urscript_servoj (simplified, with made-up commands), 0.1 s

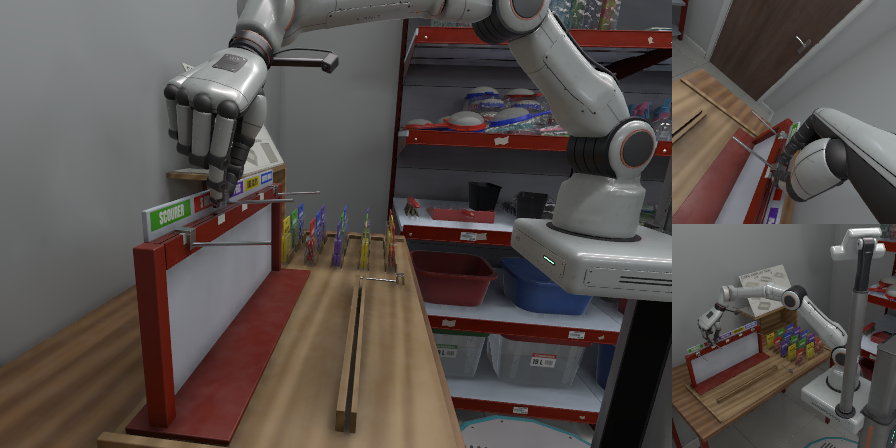R joints -17 44 58 15 69 -104, 751 323 275, 19 -5 -98, 8 100 -3, 1, tips 22 50 176, 23 79 179, 9 64 89, -15 60 80, -31 59 73. Torso joints 588. Base. Camera 540 823 356, 9 -97 -24, -99 -10 4
servoj([-0.2969, 0.7595, 1.0196, 0.2586, 1.2129, -1.8173])
rq_move(254)
set_thumb([0.022, 0.050, 0.176])
set_index([0.023, 0.079, 0.179])
set_middle([0.009, 0.064, 0.089])
set_ring([-0.015, 0.060, 0.080])
set_little([-0.031, 0.059, 0.073])
set_torso([0.588])
set_base([0.000, 0.000, 0.0000])

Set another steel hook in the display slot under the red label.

servoj([-0.2964, 0.7596, 1.0210, 0.2607, 1.2084, -1.8161])
rq_move(255)
set_thumb([0.023, 0.061, 0.173])
set_index([0.025, 0.066, 0.174])
set_ring([-0.015, 0.061, 0.080])
set_little([-0.030, 0.059, 0.073])
